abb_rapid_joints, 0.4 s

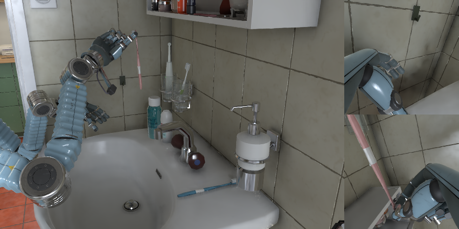R joints 70 46 -20 116 30 -33 -80, 658 -11 512, 81 -11 58, 19 98 -8, 0, tips 17 73 126, 18 95 127, 7 69 66, -10 65 58, -22 62 51. L joints 39 7 -19 137 -40 -115 88, 554 157 175, 64 -34 -69, -41 -91 6, 108, tips 16 -23 126, 25 -155 127, 7 -155 127, -11 -156 122, -28 -156 103. Torso joints 214. Camera 426 -985 616, 33 88 -35, 94 -35 0
T_ROB_R: MoveAbsJ [70.4,46.1,-19.7,116.5,29.6,-32.8,-79.5], vmax, fine, tool0;
T_ROB_R: g_MoveTo 0.0;
T_ROB_R: Set_thumb [16.8,72.8,126.5];
T_ROB_R: Set_index [18.3,94.7,127.3];
T_ROB_R: Set_middle [7.1,69.0,66.5];
T_ROB_R: Set_ring [-10.2,64.9,57.8];
T_ROB_R: Set_little [-21.8,62.4,51.1];
T_ROB_L: MoveAbsJ [39.3,7.4,-18.8,137.1,-40.2,-115.3,87.6], vmax, fine, tool0;
T_ROB_L: g_MoveTo 108.0;
T_ROB_L: Set_thumb [16.1,-22.8,126.3];
T_ROB_L: Set_index [24.9,-155.3,127.3];
T_ROB_L: Set_middle [6.5,-155.1,127.3];
T_ROB_L: Set_ring [-11.4,-155.8,122.5];
T_ROB_L: Set_little [-28.0,-155.7,103.1];
Set_torso [214.4];

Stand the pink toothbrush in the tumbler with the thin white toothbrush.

T_ROB_R: MoveAbsJ [80.6,45.5,-33.7,95.9,31.2,-9.8,-89.4], vmax, fine, tool0;
T_ROB_R: Set_thumb [17.3,80.8,123.7];
T_ROB_R: Set_index [19.9,85.5,124.4];
T_ROB_R: Set_middle [7.2,68.0,66.7];
T_ROB_R: Set_ring [-10.0,64.8,58.1];
T_ROB_R: Set_little [-20.8,62.1,51.3];
T_ROB_L: MoveAbsJ [39.3,7.4,-18.7,137.2,-40.1,-115.3,87.5], vmax, fine, tool0;
